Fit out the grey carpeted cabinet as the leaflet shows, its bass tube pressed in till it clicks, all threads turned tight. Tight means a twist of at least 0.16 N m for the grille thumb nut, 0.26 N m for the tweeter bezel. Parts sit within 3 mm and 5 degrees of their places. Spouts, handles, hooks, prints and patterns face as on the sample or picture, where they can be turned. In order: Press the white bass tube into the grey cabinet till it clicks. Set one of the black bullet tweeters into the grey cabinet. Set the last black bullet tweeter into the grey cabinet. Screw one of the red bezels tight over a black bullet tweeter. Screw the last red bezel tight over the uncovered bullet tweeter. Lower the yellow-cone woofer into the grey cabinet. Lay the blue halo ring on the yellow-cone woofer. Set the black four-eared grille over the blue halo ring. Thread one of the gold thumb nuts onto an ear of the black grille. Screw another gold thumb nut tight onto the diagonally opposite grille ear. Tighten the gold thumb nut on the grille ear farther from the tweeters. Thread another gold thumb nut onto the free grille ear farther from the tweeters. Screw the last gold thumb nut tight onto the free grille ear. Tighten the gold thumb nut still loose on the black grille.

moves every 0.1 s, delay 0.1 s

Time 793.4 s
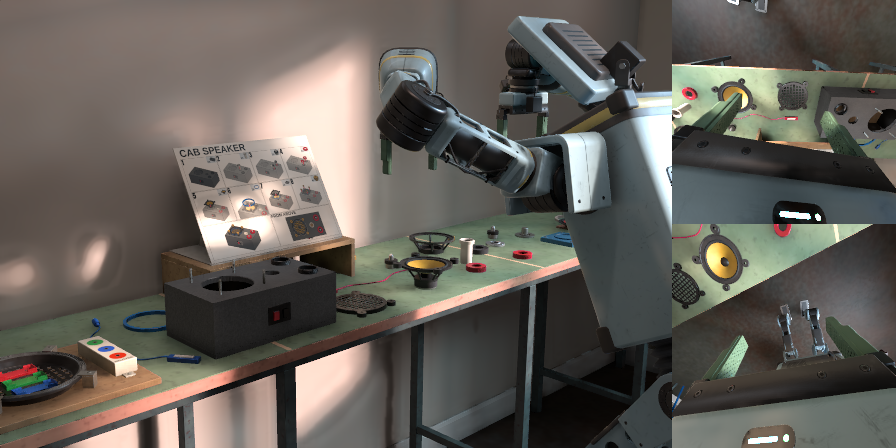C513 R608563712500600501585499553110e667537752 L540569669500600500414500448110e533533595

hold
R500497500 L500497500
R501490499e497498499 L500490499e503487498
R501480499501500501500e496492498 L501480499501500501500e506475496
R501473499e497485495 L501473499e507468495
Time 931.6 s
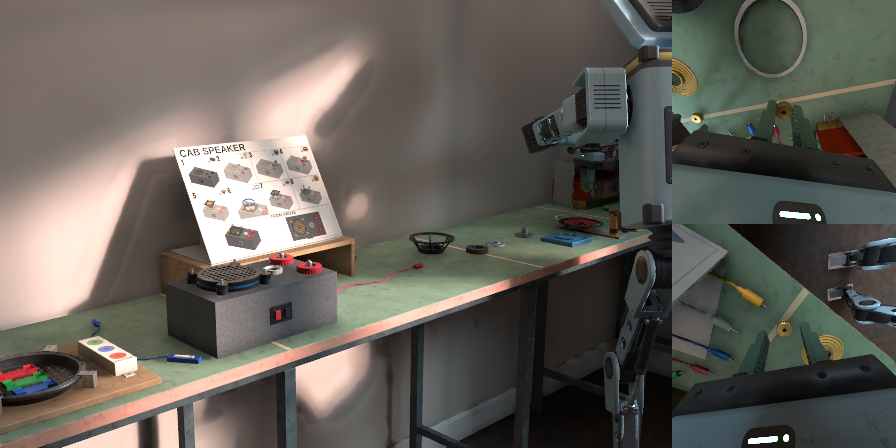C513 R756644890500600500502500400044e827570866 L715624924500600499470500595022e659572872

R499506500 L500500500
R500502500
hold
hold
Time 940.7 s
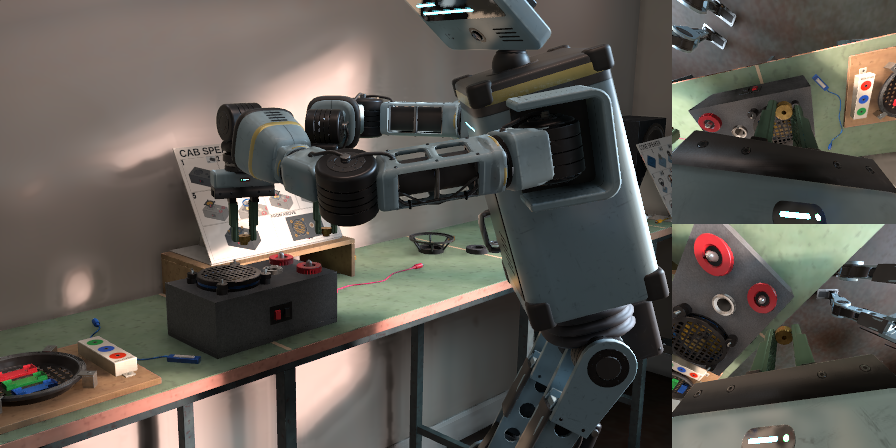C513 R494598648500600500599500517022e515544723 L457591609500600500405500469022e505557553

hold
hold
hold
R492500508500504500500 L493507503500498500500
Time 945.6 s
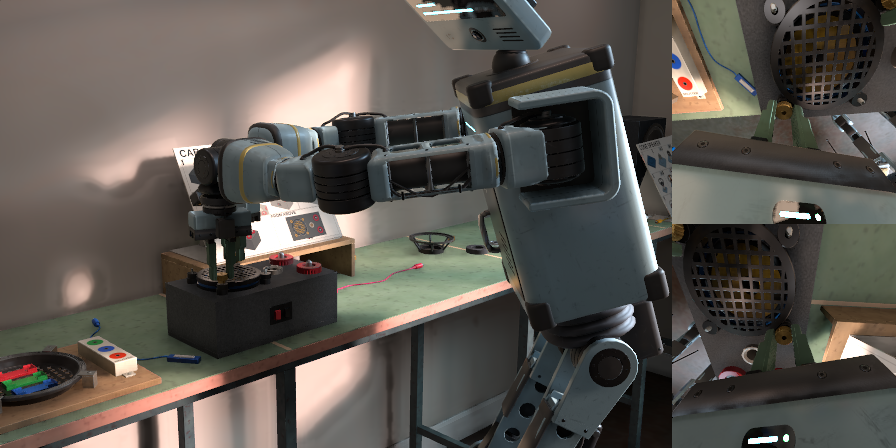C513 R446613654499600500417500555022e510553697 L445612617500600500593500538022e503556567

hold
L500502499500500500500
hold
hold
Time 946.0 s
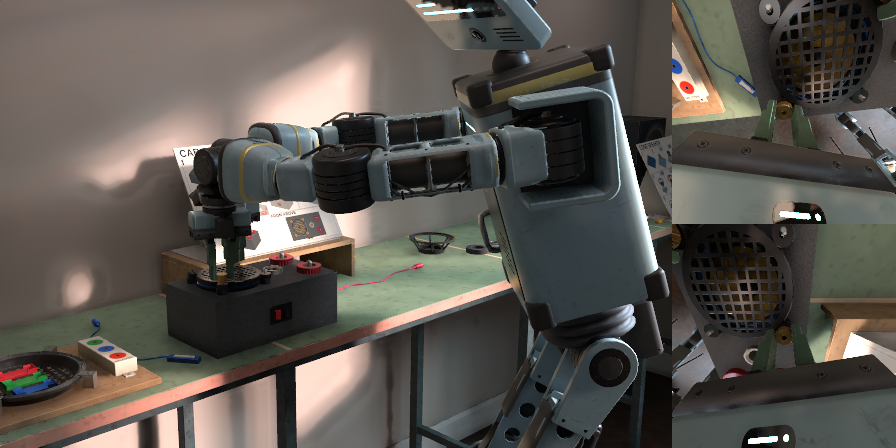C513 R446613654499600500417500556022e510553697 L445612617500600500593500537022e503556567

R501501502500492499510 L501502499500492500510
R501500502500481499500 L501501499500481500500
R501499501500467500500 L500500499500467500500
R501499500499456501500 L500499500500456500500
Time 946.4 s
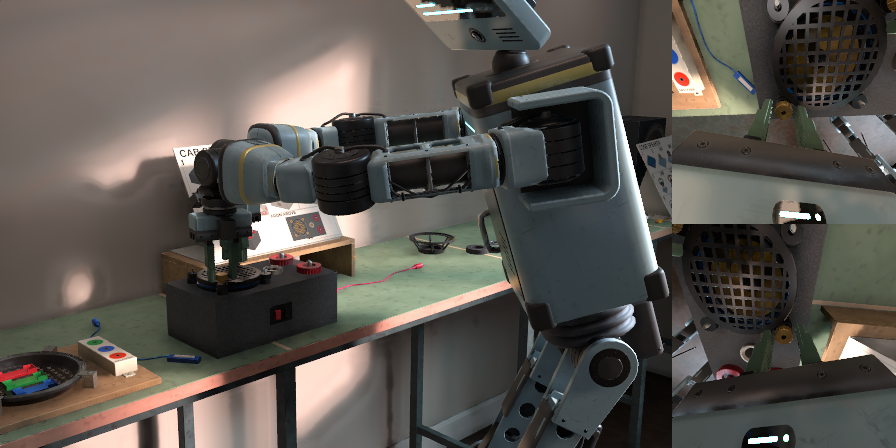C513 R446613654500600500408500539032e510553697 L445612617500600500584500554032e503556566

R500500500499450501500 L500501500500450500500
R500501500499448500500 L500501500500448500500
R500500499500448500500 L500500500500448500500
R500501499500448501500 L500501500500448501500
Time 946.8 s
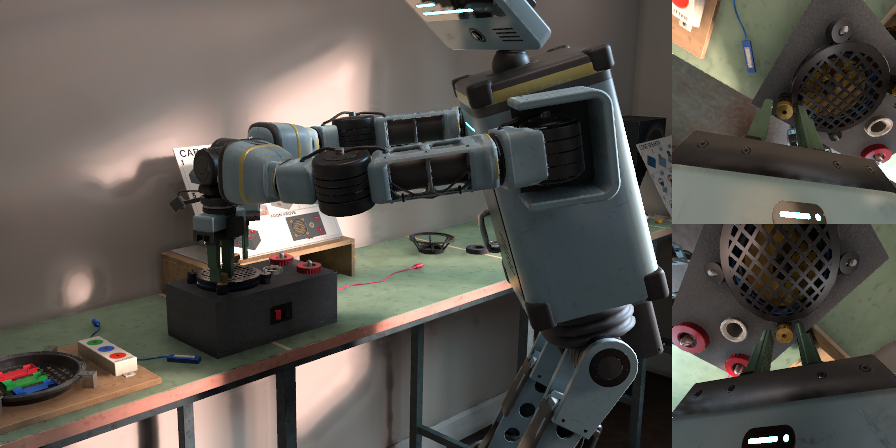C513 R446612654501600499406500467032e510553697 L445612617500600500526500597032e504557567

R500500500499448501500 L500501500500448501500
R500501501499449501500 L500501500500449500500
R500500501499449501500 L500500500500448500500e501506502
R500501500500448501500 L500500500500448500500
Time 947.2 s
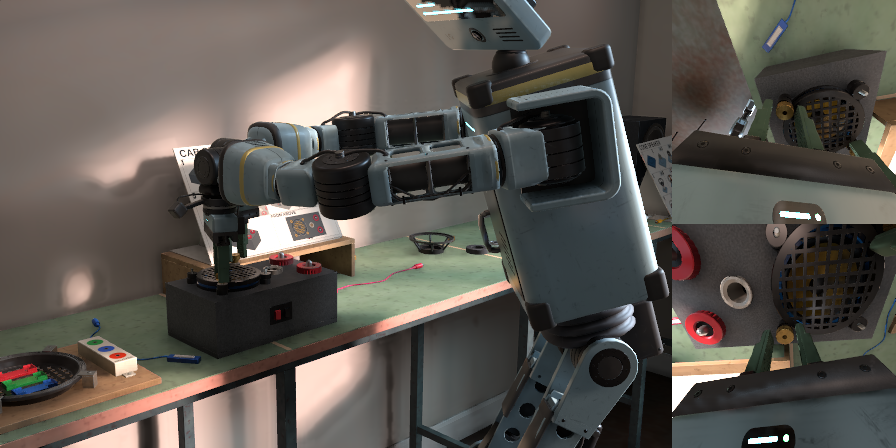C513 R446612654500600499455500411032e510553697 L445612617500600500452500588032e504559567

R500501500500448501500 L501501500500448500500
R500500499499448500500 L500500500500449500500
R500500500499449500500 L500501500500449500500
R500500500499448501500 L500501500500448501500
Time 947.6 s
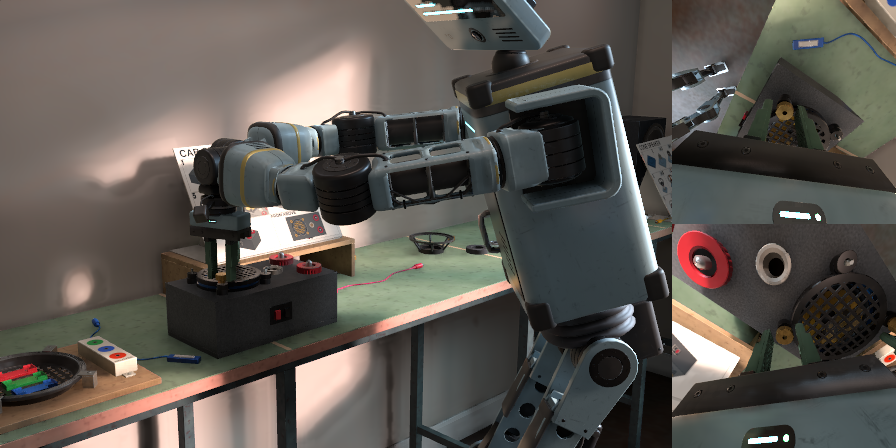C513 R446612654501600500529499404032e510552697 L445612617500600500405500530032e504560568

R500501500499448501500 L500501500500448501500
R500500500500452501500 L500500500500452500500
R500500500500470500500 L500500500500470500500
R500500500500489500500 L501500500500489500500
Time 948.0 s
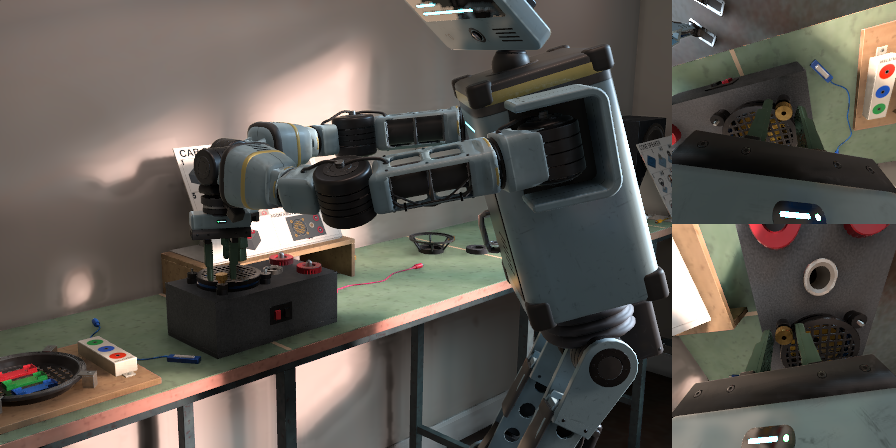C513 R446612654500600500584500447032e510552697 L445612617500600500408500460032e504562568

hold
hold
hold
hold
R500501500500508500468 L499500500500508500468
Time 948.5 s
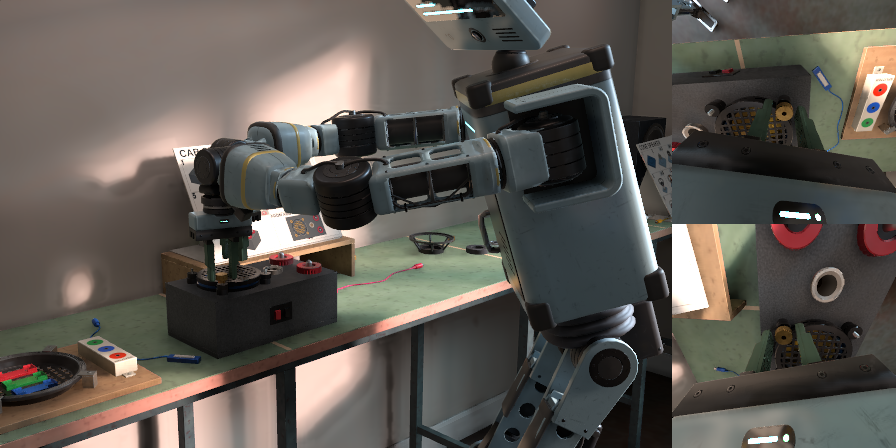C513 R446612654500600500587500450032e510552697 L445612617500600500410500457032e504562568

R500501500500518500500 L499500500500519500500
R500500500500533499500 L500500501500533500500
R500500500500545499500 L500500501500545500500
R500500500501550499500 L500500501500550499500
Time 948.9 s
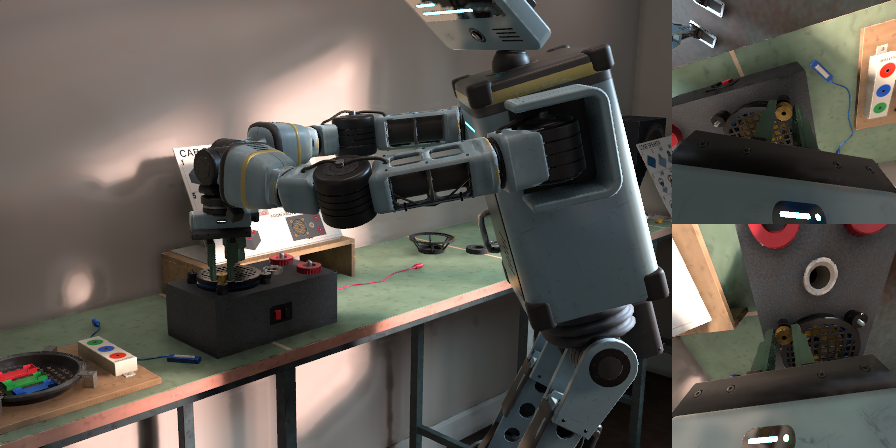C513 R446613654500600500563500423022e510552697 L445612617500600500400500491022e504561567

R500500500501552499500 L501500501500551499500
R500500500501552499500 L501500501500552499500
R500500500500552500500 L501500500500552499500
R500500501501552500500 L501500500500552499500
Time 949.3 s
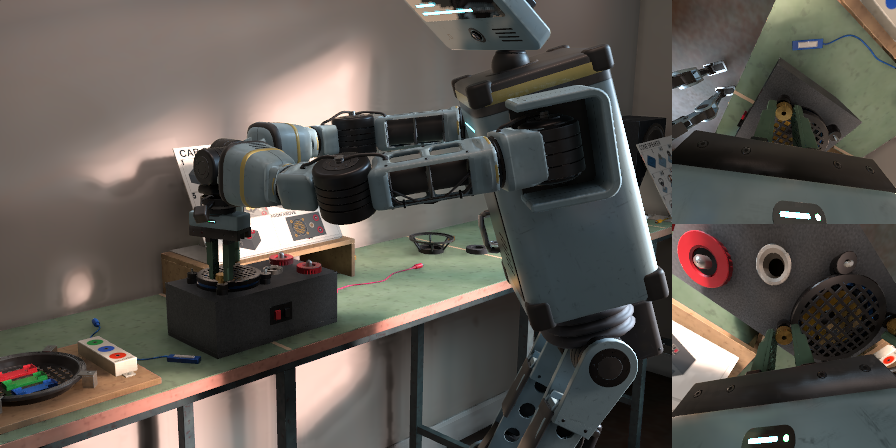C513 R446613654500600500493500400022e510553697 L445612617500600500422500562022e504559567

R500500501501552499500 L501500500500552499500
R500501501501552499500 L502500500500552499500
R500501501501552499500 L502500500499552499500
R500501501501551499500 L502500500499552499500
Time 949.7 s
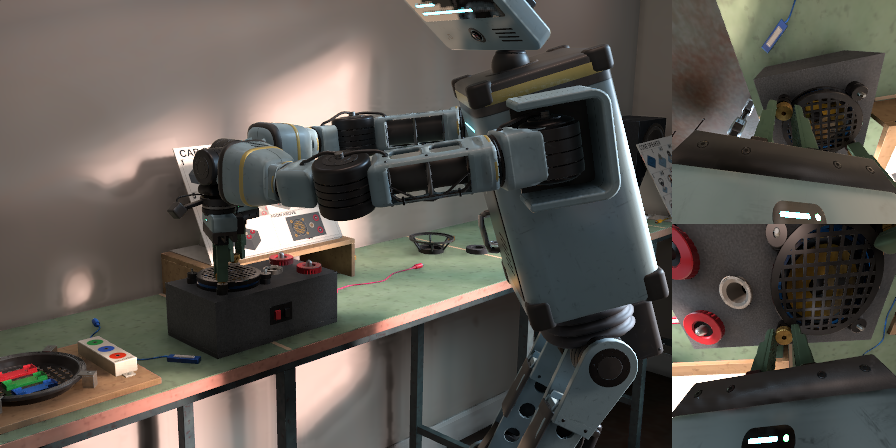C513 R446613654500600499426500433022e510553697 L445612617500600500487500599022e504558567

R500501501501552499500 L502500499499552499500
R500501501501552499500 L502500499499551499500
R501501502501552499500 L502500499499552499500
R501501502501552498500 L501500499499552499500
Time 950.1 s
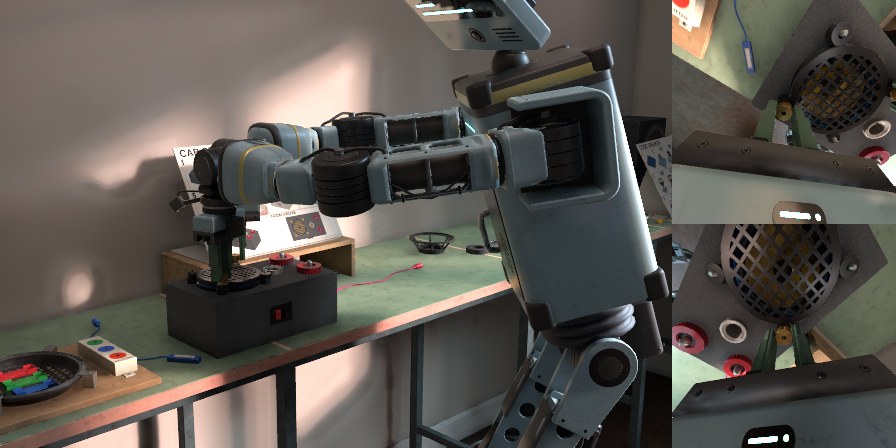C513 R446613654499600499400499503022e510553698 L445612617500600500559500581022e503557567

R501501502501548498500 L501500499499548499500
R501501501501530499500 L501500498499530500500
R501501501500512499500 L501500498499511500500
hold
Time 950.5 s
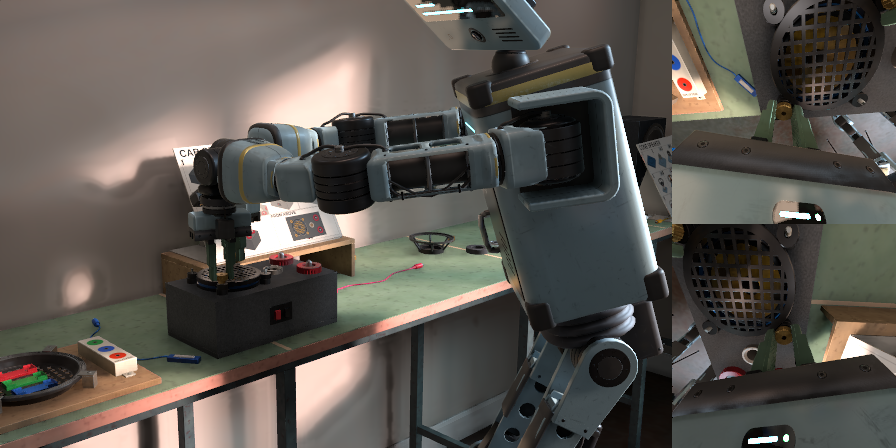C513 R446613654499600499417500556022e510554697 L445612617500600500593500537022e503556567

hold
L500500500500500500500
hold
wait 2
R501500501500491499510 L501500499499491500510
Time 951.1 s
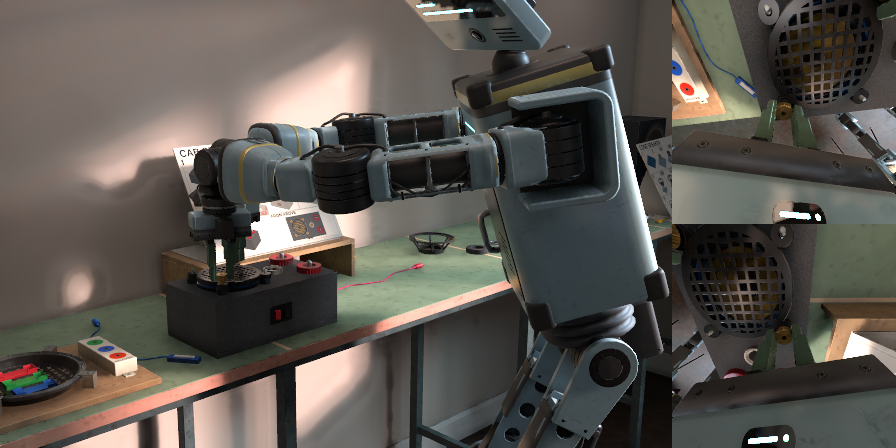C513 R446613654499600499418500557022e510554697 L445612617500600500593500536022e503556567

R501500502500481499500 L501500499499481500500
R501499501500467500500 L500500499500467500500
R501499500500455501500 L500500499501455500500
R500500499499448501500 L500500500500449500500
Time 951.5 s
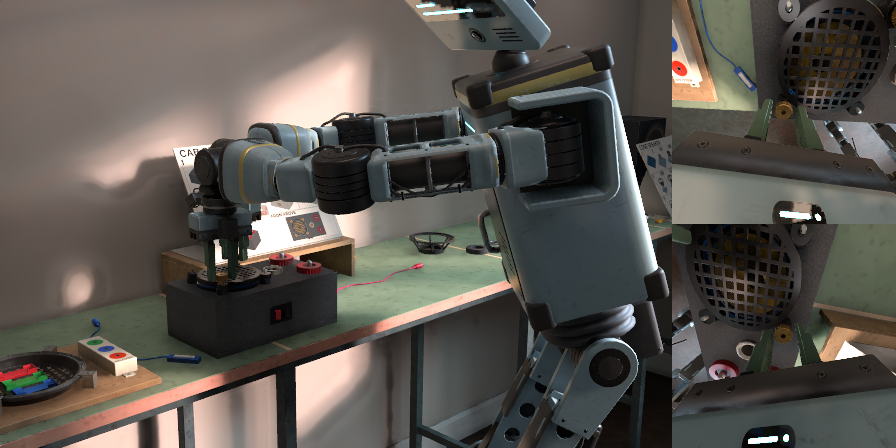C513 R446612654500600500403500524032e510553698 L445612617500600500574500567032e503556567

R500500499499448500500 L500500500500448500500
R500500500500448500500 L500500501500448501500
R500500500500448501500 L500500500500448501500
R500500500499448501500 L500500500500449500500
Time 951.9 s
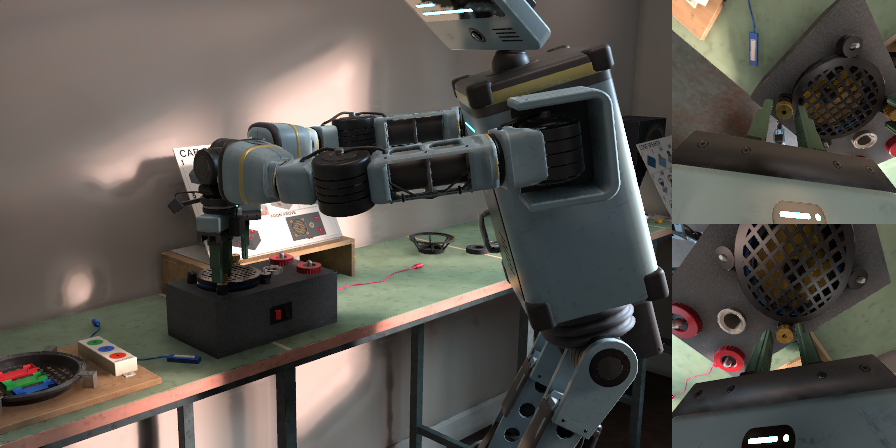C513 R446612654500600500414500449032e510553697 L445612617500600500507500600032e504557567

R500500500499449501500 L500500500500449500500
R500500500499448501500 L500500500500448500500
R500500500500448501500 L500500500500448501500
R500500500500448501500 L500500500500448501500
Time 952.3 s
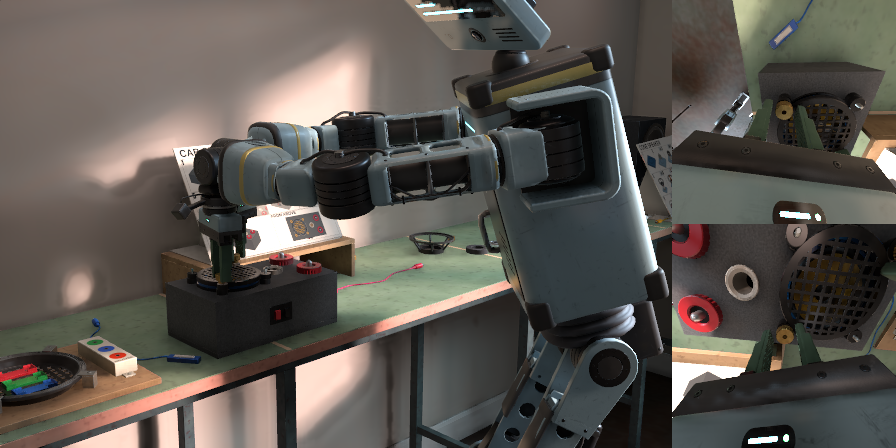C513 R446612654500600499473499404032e510553697 L445612617500600500436500577032e504558567

R500501500499448500500 L500501500500448500500
R500501500499448500500 L500501500501448500500
R500500500499448501500 L500500500500448500500
R500500500499448501500 L500500499500448500500
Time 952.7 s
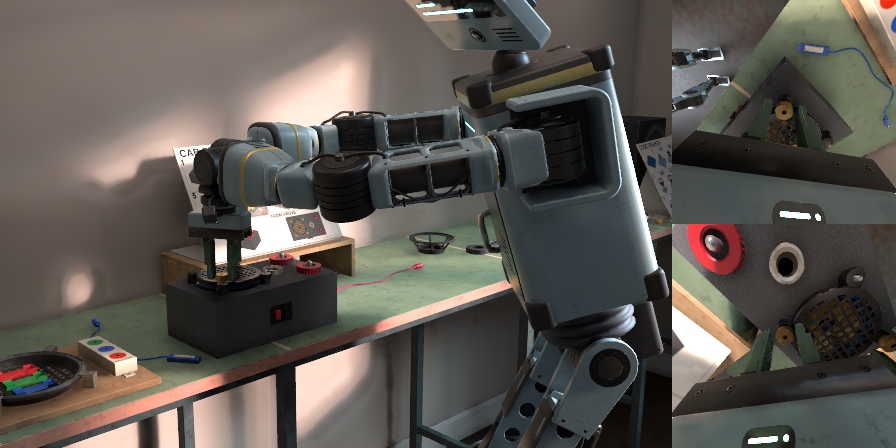C513 R446613654500600499547499412032e510553697 L445612617500600500401500511032e504560567

R500500500500452501500 L501500500500452500500
R500500500500470500500 L501500500500469500500
R500499500500489500500
R500500500500498500500
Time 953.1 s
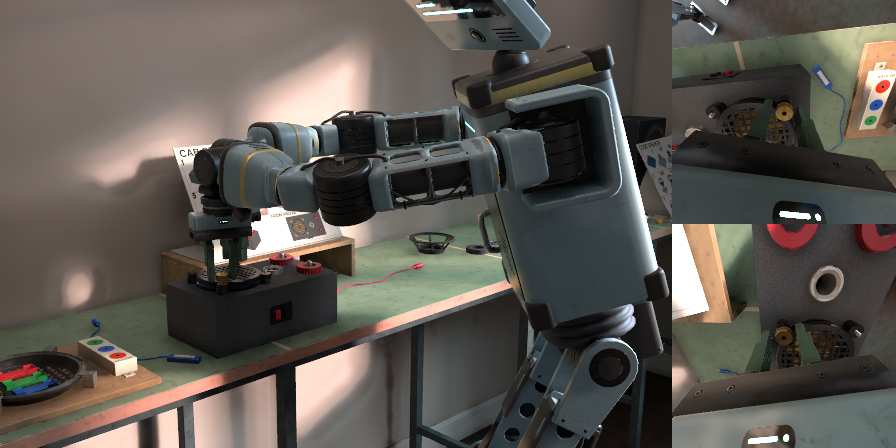C513 R446612654500600500587500450032e510552697 L445612617500600500410500456032e504560568

hold
R500500500500502500468 L500500500500501500468
R500500500500509500500 L500501500500508500500
R500500500500518500500 L499501500500518500500
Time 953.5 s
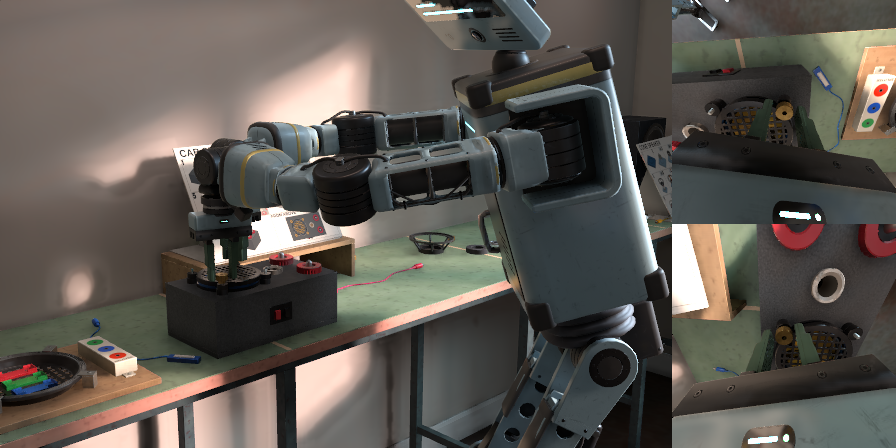C513 R446613654500600500586500449022e510552697 L445612617500600500410500457024e504560568

R500501500500532500500 L500501500500533500500
R500501500500544499500 L500501500500545500500
R500501500501550499500 L500501500500550500500
R500501500501552499500 L501501500500552500500
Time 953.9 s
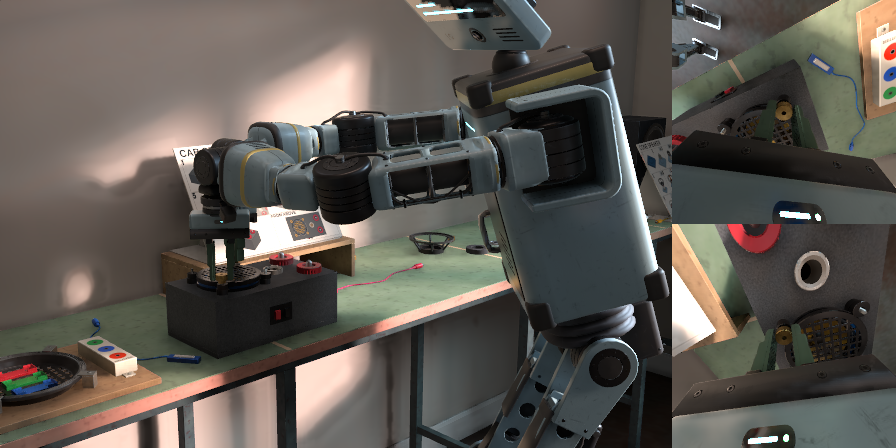C513 R446613654500600500549500413022e510553697 L445612617500600500400500509022e504559567

R500501500501553499500 L501501500500552499500
R500501501500553499500 L501501500499552499500
R500501501501552499500 L501501500499552500500
R500501501501551499500 L501501500499552499500
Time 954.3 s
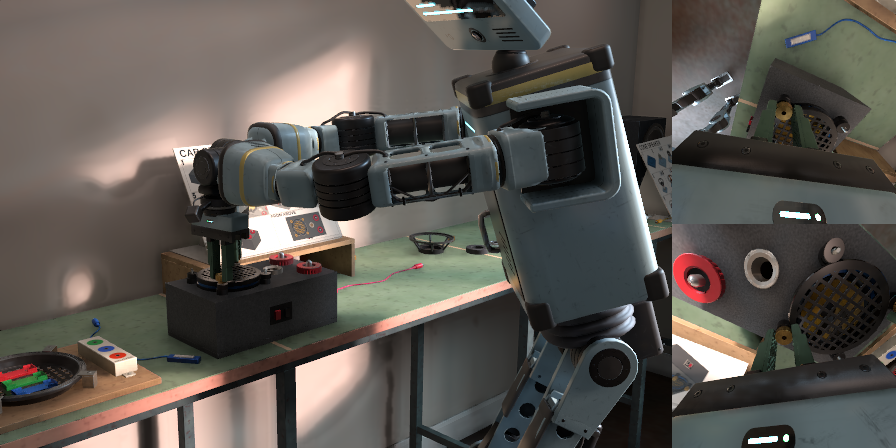C513 R446613654500600499474499403022e510553697 L445612617500600500434500575022e504558567

R500501501501552499500 L501501500499552499500
R500501502501552499500 L501501500500552499500
R500501502501552499500 L501501500499552499500
R500501502501552499500 L501501500499552499500
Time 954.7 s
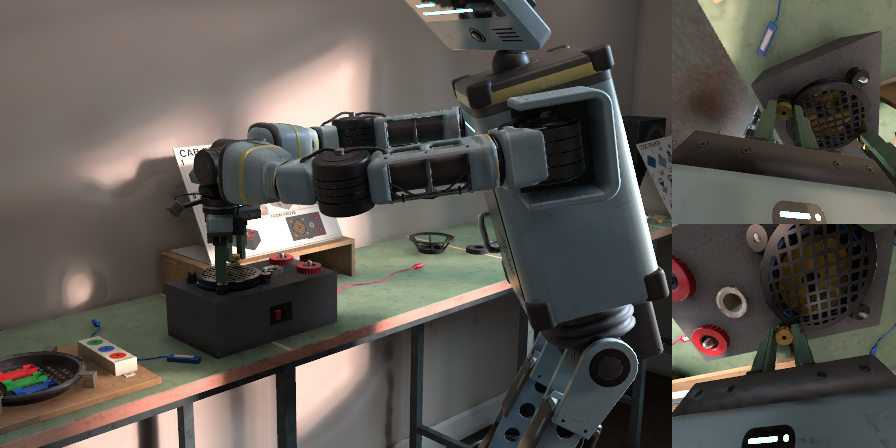C513 R446613654500600499414499448022e510553697 L445612617500600500506500600022e503557567

R500501502501552499500 L501501499499552499500
R501501502501552498500 L501501499499551499500
R501501502501552498500 L501501499499552499500
R501501502501548498500 L501501499499548500500
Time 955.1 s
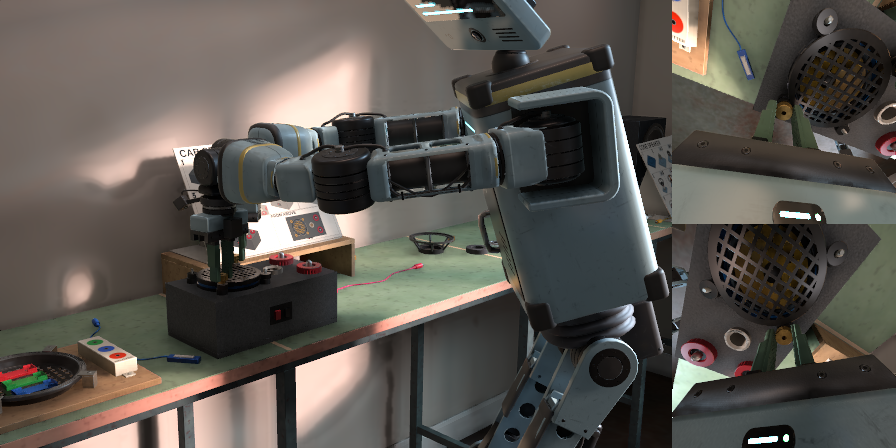C513 R446613654499600499403500522022e510554698 L445612617500600500573500568022e503556567

R501501502501531498500 L501501499500530500500
L501501499500512500500
hold
hold
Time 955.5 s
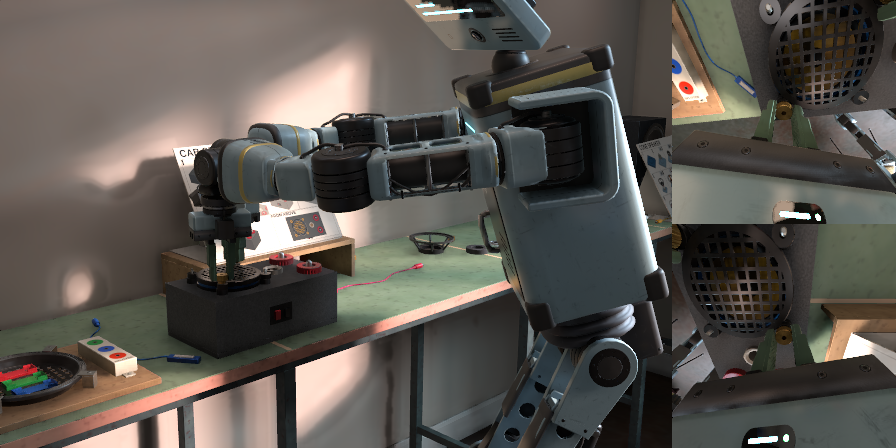C513 R446613654499600499417500556022e510554697 L445612617500600501593500536022e503555566

R500500500500500500500
hold
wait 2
R501500501500491499510 L501500499499491500510
R501500502500481499500 L501499499499480500500
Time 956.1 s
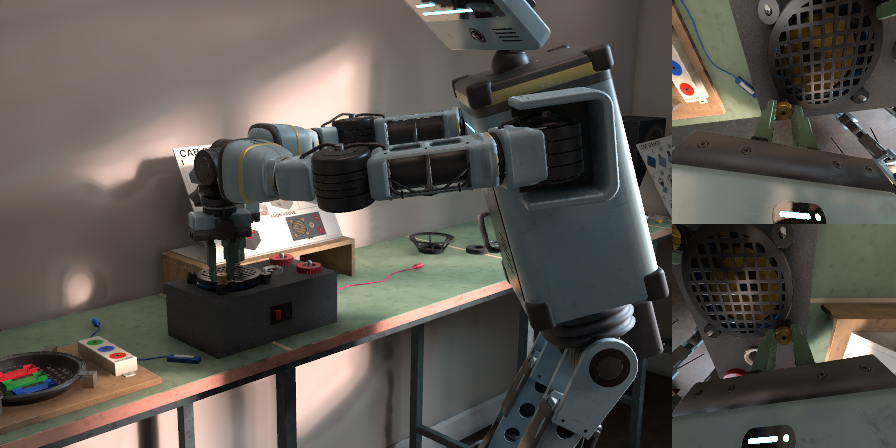C513 R446613654500600499415500552023e510554697 L445612617500600500592500540022e503555566

R501500502500467500500 L501499499500466500500
R501499501500455501500 L500499500500455500500
R501500500500449501500 L500500500500449500500
R500500500499448500500 L500500500500448500500
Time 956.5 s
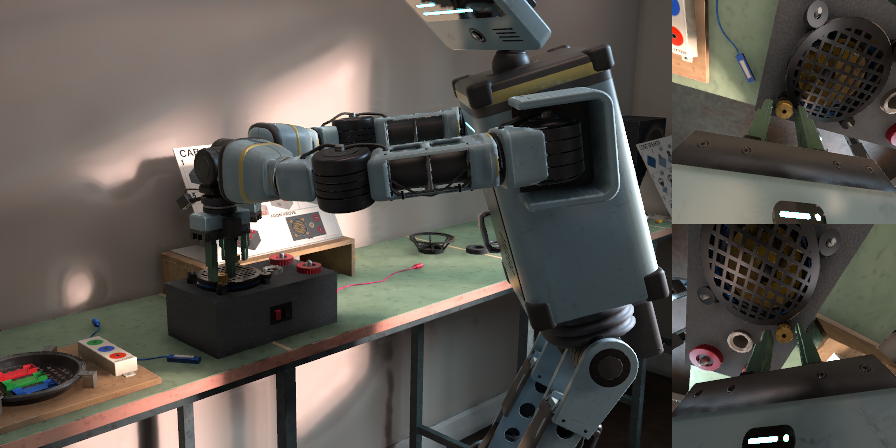C513 R446613654500600500400500495032e510553697 L445612617500600500552500585032e503556567

R500500499499449500500 L500500500500448500500
R500500499499448501500 L500500500500448500500
R500501500499448501500 L500501500500449501500
R500500501500448501500 L500501500500449501500
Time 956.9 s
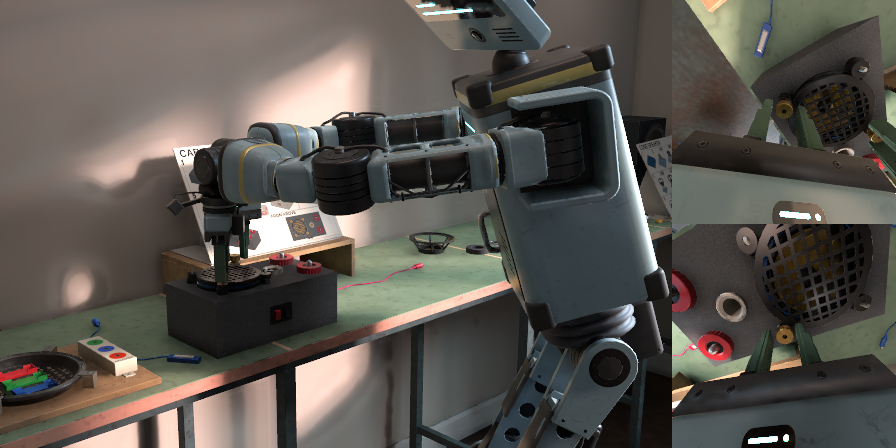C513 R446613654500600499431500427032e510553697 L445612617500600500479500598032e503557567

R500500499500448501500 L500500500500448500500
R500500499499449501500 L500500500500448500500
R500501500499448500500 L500501500500448500500
R500501501500448500500 L500501500500448500500
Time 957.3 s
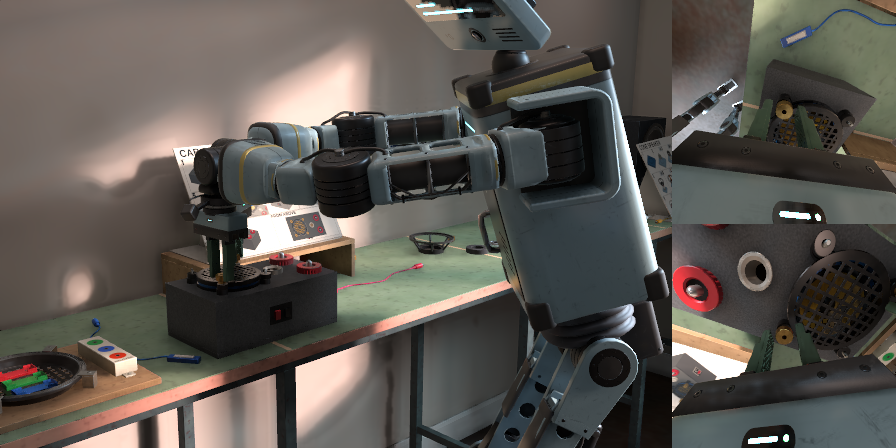C513 R446613654500600500501500400032e510553697 L445612617500600500417500556032e504558567

R500500500499448501500 L500500500500448501500
R500500500499448501500 L500500500500448501500
R500500500499448501500 L500500500500448500500
R500500499500452501500 L500500500501452500500
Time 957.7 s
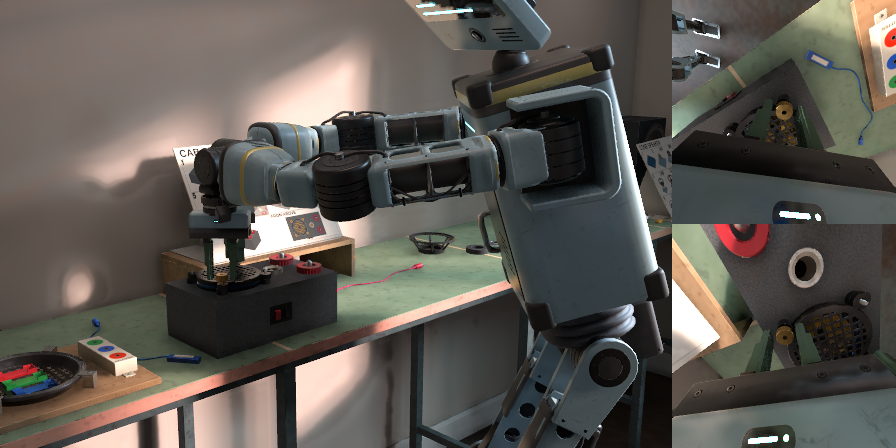C513 R446613654500600499571500429032e510553697 L445612617500600500402500482032e504559567

R500500500500470500500 L500500500500470500500
L500501499500489500500
L500500500
hold
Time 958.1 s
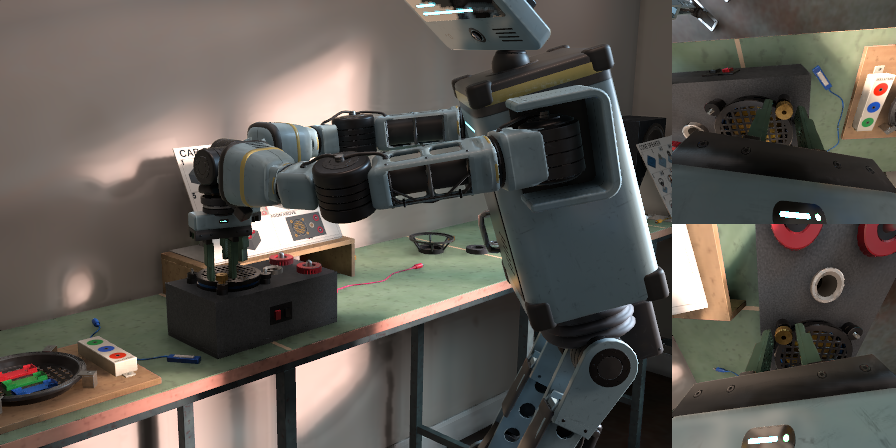C513 R446613654500600500587500450032e510552697 L445612617500600500410500456032e504559567

R500500500500501500468 L500500500500502500468
R500500500500508500500 L500500500500508500500
R500501500500518500500 L500500500500518500500
R500501500500533500500 L500500500500532500500
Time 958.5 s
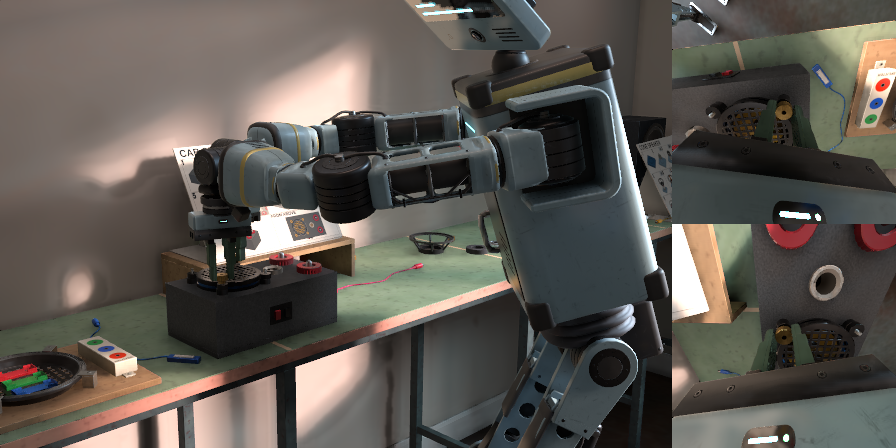C513 R446613654500600500580500439022e510553697 L445612617500600500405500469022e504559567

R500501500500545499500 L500500500500544500500
R500501500501550499500 L500501500500551500500
R500501500501549499500 L500501500499550500500
R500501501500538499500 L501501500499537500500
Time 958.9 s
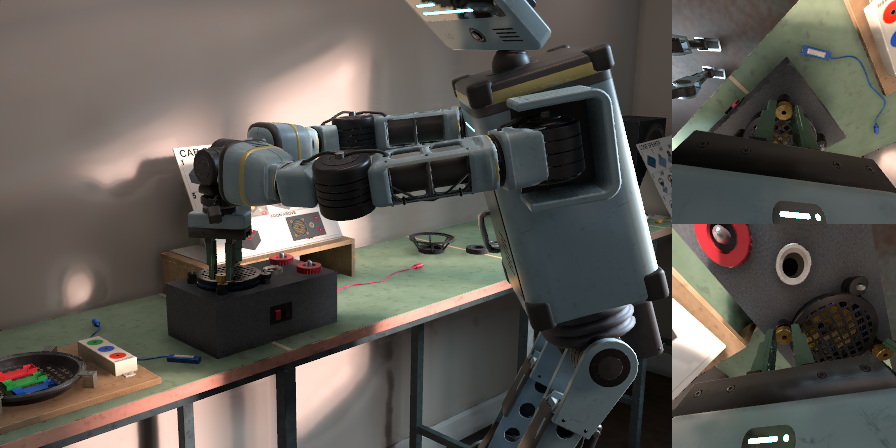C513 R446613654500600500523500403022e510553697 L445612617500600500407500536022e504558567

R500501501500525500500 L501500500500524499500
R500501501500518500500 L501500500500519499500
R500501501500517500500 L501500500500517500500
R500501501500517499500 L501500500500517500500
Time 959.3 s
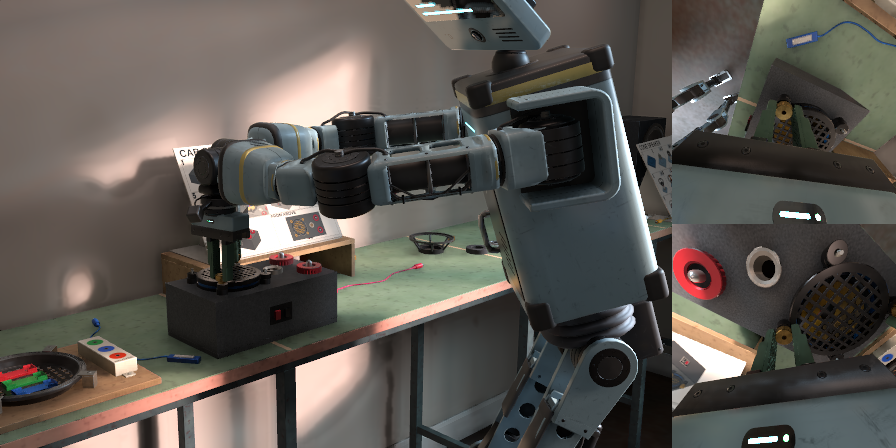C513 R446613654500600499491499400022e510553698 L445612617500600500423500564022e504557567

R500501501500519499500 L501500500499519500500
R500501501501531499500 L501501500499531499500
R500501501501544499500 L501501500500544499500
R500501501501550499500 L501501500500550499500
